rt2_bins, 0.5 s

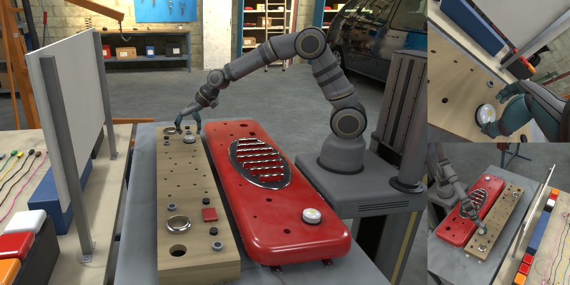R 540 -213 948, 0 0 -100, 97 -24 0, 51, tips 13 7 104, 18 71 105, 4 71 105. Base. Camera 623 846 1374, -15 -90 -41, -99 16 0

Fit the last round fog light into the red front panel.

0 128 128 110 129 129 126 93 128 128 128 128 128 128 128 128 128 128 128 128
